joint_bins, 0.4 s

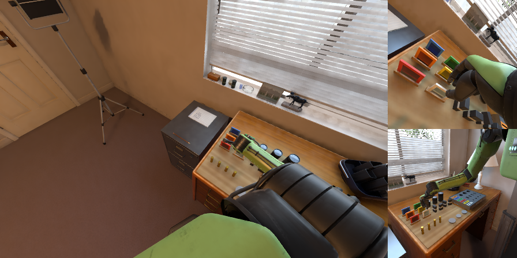R joints -17 41 102 -78 77, 343 -477 102, -9 -8 -99, 43 -90 3, 17, tips 15 31 124, 24 62 126, 6 62 126, -10 40 66. Torso joints 824. Base. Head -28 52. Camera 117 -36 812, 54 -29 -79, -47 -88 0

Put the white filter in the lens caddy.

128 125 121 136 128 44 128 128 128 128 128 128 128 128 128 128 128 128 128 128 128 128 128 128
